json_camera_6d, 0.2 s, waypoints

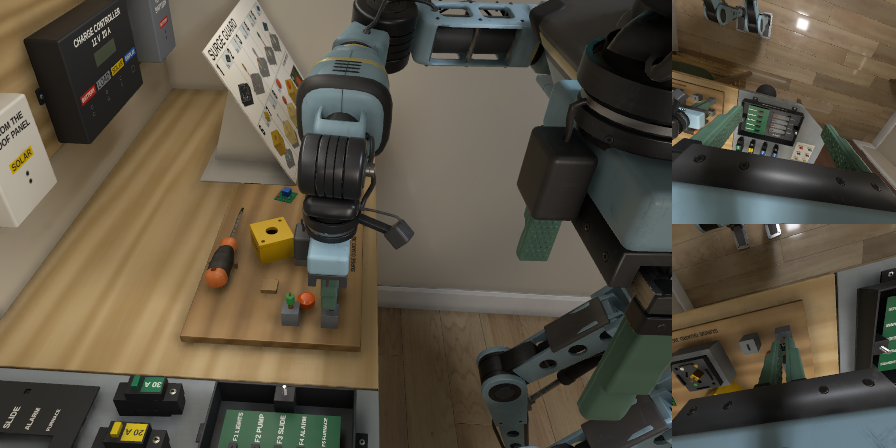R -9 99 699, -3 78 62, -6 62 -78, 7. L 137 51 307, -2 79 62, -1 62 -79, 110. Base. Camera 578, 2 -79 -62
{"right": {"position": [-0.009, 0.099, 0.699], "rotation": [0.998, 0.060, -0.027, -0.058, 0.619, -0.783], "gripper": 0.007}, "left": {"position": [0.137, 0.051, 0.307], "rotation": [1.000, 0.025, 0.006, -0.010, 0.618, -0.786], "gripper": 0.110}, "base": [0.000, 0.000, 0.000]}

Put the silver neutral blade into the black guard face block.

{"right": {"position": [-0.009, 0.089, 0.691], "rotation": [0.998, 0.060, -0.026, -0.058, 0.619, -0.783], "gripper": 0.000}, "left": {"position": [0.137, 0.051, 0.307], "rotation": [1.000, 0.024, 0.006, -0.010, 0.618, -0.786], "gripper": 0.110}, "base": [0.000, 0.000, 0.000]}
